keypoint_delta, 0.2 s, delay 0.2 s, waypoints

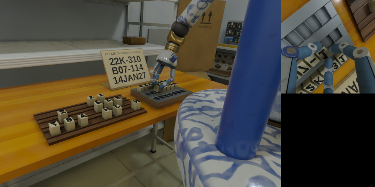R 84 248 753, -33 91 -24, -87 -20 45, 24, tips 0 -22 146, 13 7 143, -20 12 146. Base. Camera 315, 2 37 93, 100 -5 0

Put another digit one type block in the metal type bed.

R500514500488498507512503494t500505498i501501500m505493497 B501499500
